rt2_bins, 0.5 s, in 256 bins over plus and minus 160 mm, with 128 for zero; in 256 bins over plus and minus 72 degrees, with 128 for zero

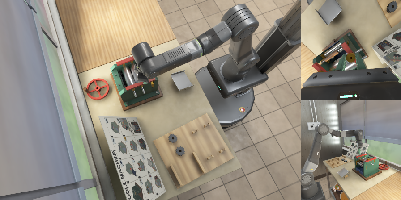R 621 -43 220, 0 0 -100, 51 86 0, 28. Base. Camera 729 362 1144, -9 -30 -95, -93 37 -3

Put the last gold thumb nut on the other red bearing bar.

0 128 128 118 128 128 128 255 128 128 128
